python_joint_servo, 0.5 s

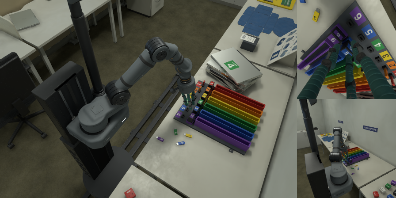R joints -74 16 40 104 -40 36 -16, 391 469 120, 30 -1 -95, -95 -3 -30, 34. Torso joints 796. Base. Camera 591 -326 1192, -33 51 -79, 84 54 0
arm.servo_j([-1.293, 0.273, 0.704, 1.812, -0.703, 0.621, -0.284])
arm.gripper.move(0.034)
torso.move(0.796)
base.move(0.000, 0.000, 0.000)

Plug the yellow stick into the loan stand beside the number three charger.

arm.servo_j([-0.909, 0.148, 0.763, 1.633, -0.222, 0.945, -1.156])
